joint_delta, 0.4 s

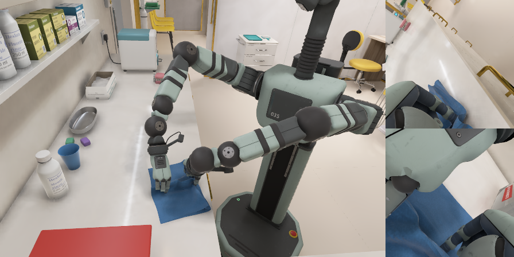R joints 124 31 27 87 5 -25 -73, 583 -184 13, 1 -1 -100, 58 81 0, 6, tips 13 25 105, 13 50 106, 6 37 62, -8 34 56. L joints 107 -14 38 51 -10 -64 -90, 492 -135 13, 2 -1 -100, 58 81 0, 6, tips 13 -26 104, 13 -52 106, 6 -36 62, -8 -34 56. Torso joints 700. Camera 942 208 610, -65 -52 -56, -64 76 4

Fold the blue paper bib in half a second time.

R490489499483498479493495t499508500i501489498m500500500r500500500 L501502500511504516507494t500493500i501509500m500499499r500501500
